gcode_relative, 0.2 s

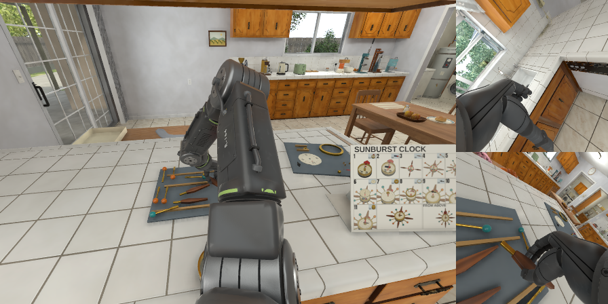R 262 -666 95, 0 0 -100, -52 -85 0, 18, tips 13 23 104, 21 53 106, 6 53 105, -8 34 49, -17 32 46. L 466 359 389, 0 0 -100, -100 0 0, 81, tips 13 10 103, 18 -89 104, 3 -90 105, -11 -90 102, -24 -88 86. Base. Head -77 30. Camera 73 -89 571, 19 -85 -50, -98 -22 0

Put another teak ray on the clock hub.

T1 G91 G1 X0.8 Y17.7 Z6.6 A0.1 B0.2 C12.3 S3.0
T2 G91 G1 X-0.1 Y0.4 Z-0.1
